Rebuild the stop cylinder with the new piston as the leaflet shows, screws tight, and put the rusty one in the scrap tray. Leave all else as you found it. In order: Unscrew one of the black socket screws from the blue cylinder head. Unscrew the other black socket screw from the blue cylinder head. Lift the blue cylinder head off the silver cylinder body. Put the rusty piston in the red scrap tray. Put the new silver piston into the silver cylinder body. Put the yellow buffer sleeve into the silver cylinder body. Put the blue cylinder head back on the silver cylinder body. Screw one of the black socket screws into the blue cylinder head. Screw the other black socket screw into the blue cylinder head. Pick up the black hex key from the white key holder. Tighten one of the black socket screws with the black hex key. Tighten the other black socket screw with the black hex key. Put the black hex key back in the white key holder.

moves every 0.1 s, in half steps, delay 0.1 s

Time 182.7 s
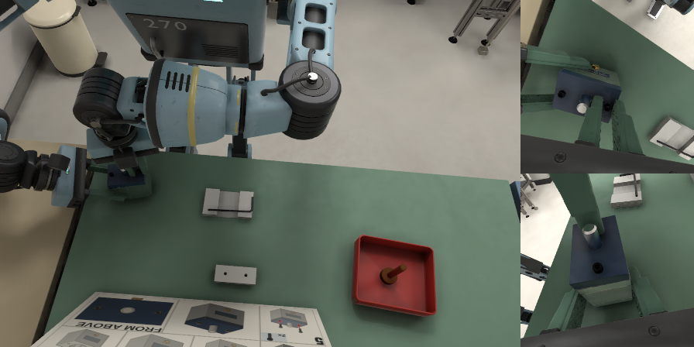C562 R439680334580558514517501402048e343640384 L448666338500600500594500535013e525616343

L500500500500384502500
L500500500500386502500
L500500500500386500500e500496500
L500500500500386500500
L500500500498386502500
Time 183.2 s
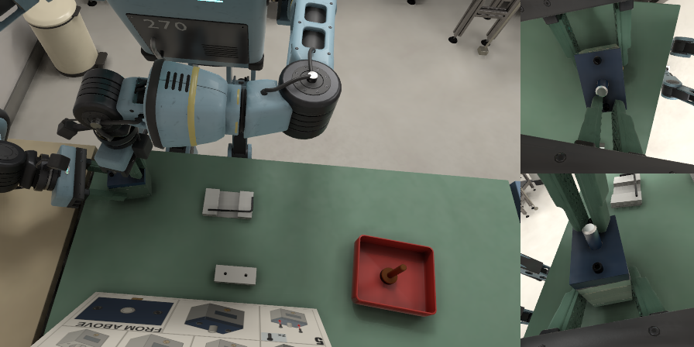C562 R439680334580558514517501402048e343640384 L448666338500600500511500599013e525615343

L500500500498386502500e502494500
L502500500500386502500
L500500500500384502500e500494502
L500500500500384502500
L500500500500386502500
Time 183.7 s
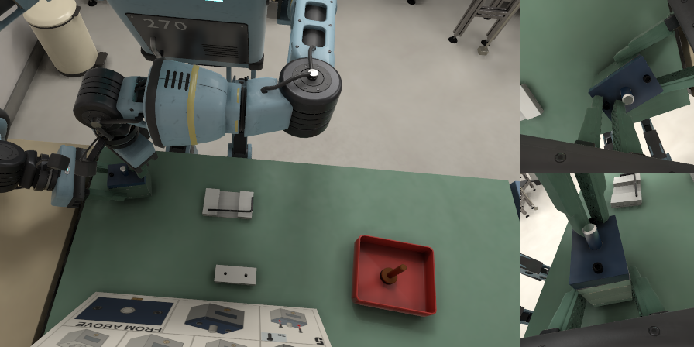C562 R439680334580558514517500402048e343640384 L448666338500600500416500555013e525614343

L500502500500386502500e500496500
L500500500500384502500
L500500500500386502500e500490500
L500500500500386500500
L500498500498386500500
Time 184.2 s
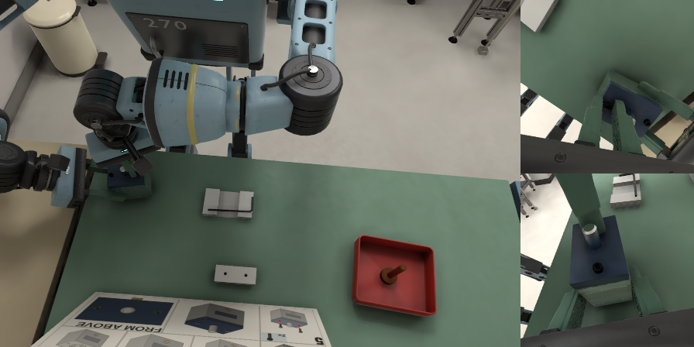C562 R439680334580558514517501401048e344640384 L448666338500600501413500450013e525613343

L500500500498386502500e500494500
L500500500500404502500
L500500500500448500500
L500500500500486500493
hold
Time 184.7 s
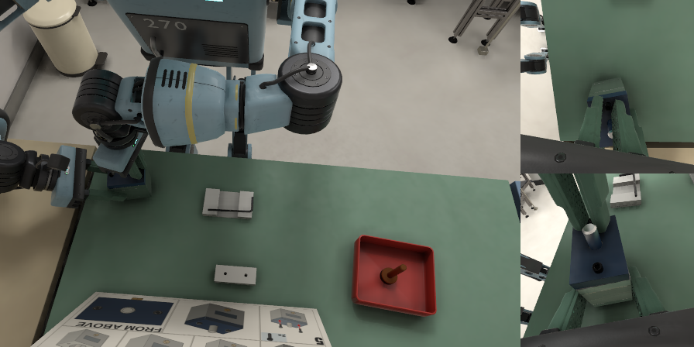C562 R439680334580558514517501401048e343640384 L448666338500600501474501404013e525612343

hold
hold
L500500502500518500500
L500500502500564500500
L500500502502602498500
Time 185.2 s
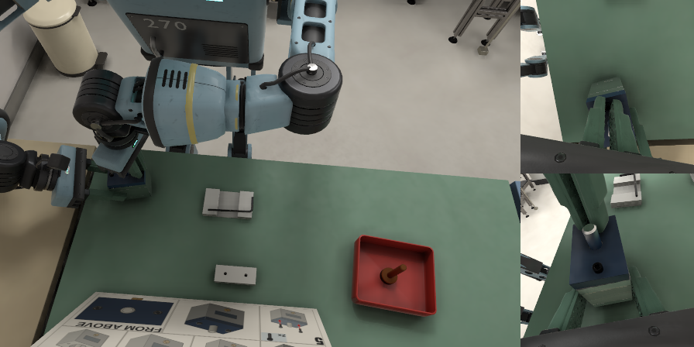C562 R439680334580558514517500402048e343640384 L448666338500600500462500408008e525612343

L500500502502616498500e500500500
L500500502502616500500
L500500502502616498500
L500500500500616498500
L500500500502616498500e500502500
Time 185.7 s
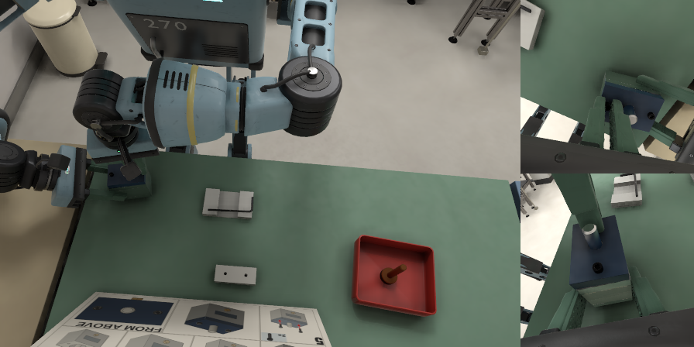C562 R439680334580558515518500402048e343640384 L448666338500600500400500492008e525613343

L500500502502616498500
L500498502502616498500
L500498502502616500500
L498500500502618500500e500500500
L498500502502618498500
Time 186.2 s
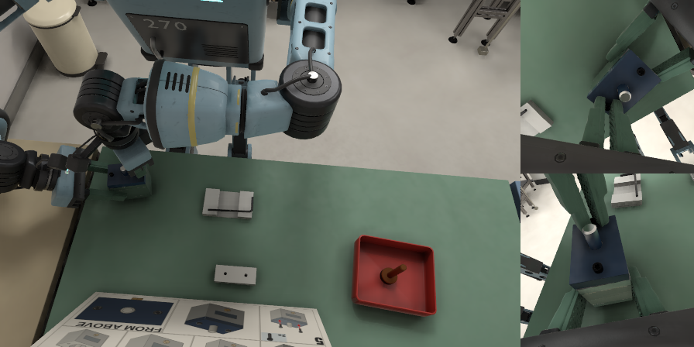C562 R439680334580558515518500402048e343640384 L448666338500600501449499586008e525615343

L498498502500616498500
L500498502500616500500
L500500502502616500500e500500500
L500500502502616498500
L500500502502614498500
